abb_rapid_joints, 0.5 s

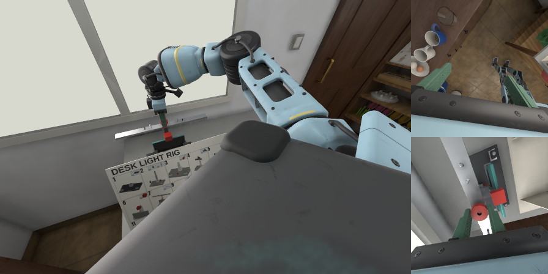R joints 119 37 -126 71 -68 74 148, 564 -335 1046, 1 -1 -100, -84 54 -1, 32. L joints 7 116 12 105 117 -91 18, 347 479 1215, 0 0 -100, 0 -100 0, 110. Torso joints 510. Base. Head -49 43. Camera 77 -62 1441, 48 -55 -68, -75 -66 0
T_ROB_R: MoveAbsJ [118.6,37.5,-125.6,70.6,-67.6,73.7,147.8], vmax, fine, tool0;
T_ROB_R: g_MoveTo 32.1;
T_ROB_L: MoveAbsJ [6.8,115.9,11.7,104.6,117.1,-91.4,18.3], vmax, fine, tool0;
T_ROB_L: g_MoveTo 110.0;
Set_torso [510.1];
Set_base [0.0,0.0,0.0];
Set_head [-48.7,43.1];

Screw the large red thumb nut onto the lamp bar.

T_ROB_R: MoveAbsJ [119.2,37.2,-126.8,70.9,-66.8,73.1,163.6], vmax, fine, tool0;
T_ROB_R: g_MoveTo 47.1;
T_ROB_L: MoveAbsJ [6.8,115.8,11.7,104.6,117.0,-91.4,18.3], vmax, fine, tool0;
Set_base [-0.1,0.0,0.0];
Set_head [-48.7,43.0];
